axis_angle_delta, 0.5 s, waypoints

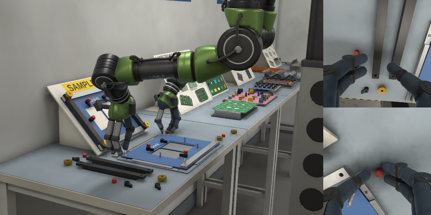R 476 -252 12, 0 0 -100, -39 -92 0, 19, tips 0 -19 145, 12 17 146, -12 17 147. L 398 214 82, 1 0 -100, 1 -100 0, 31, tips 0 24 145, 12 -23 146, -12 -23 146. Base. Camera -227 1228 468, 43 -88 -22, -89 -45 3

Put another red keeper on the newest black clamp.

right position: 0.0 0.0 0.0; gripper: 0.6; thumb: 0.0 0.8 0.0; index: 0.0 -0.6 0.0; middle: 0.0 -0.8 0.0
left position: 0.0 0.0 0.0; gripper: 3.1; thumb: 0.0 0.0 0.0; index: 0.0 0.0 0.0; middle: 0.0 0.0 0.0
base: 0.0 0.0 0.0
